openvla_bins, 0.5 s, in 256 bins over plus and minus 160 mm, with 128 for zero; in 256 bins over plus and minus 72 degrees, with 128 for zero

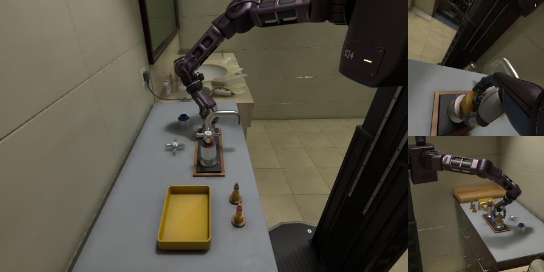R 18 -67 852, 4 84 55, 75 34 -57, 46, tips 12 10 104, 20 69 105, 5 69 105, -8 34 55, -18 33 50. Base. Camera 1321, -3 -84 -54

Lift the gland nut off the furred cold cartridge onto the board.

128 128 129 131 212 183 146 128 128 128 128 128 128 128 128 128 128 128 128 128 128 128 128 128 128
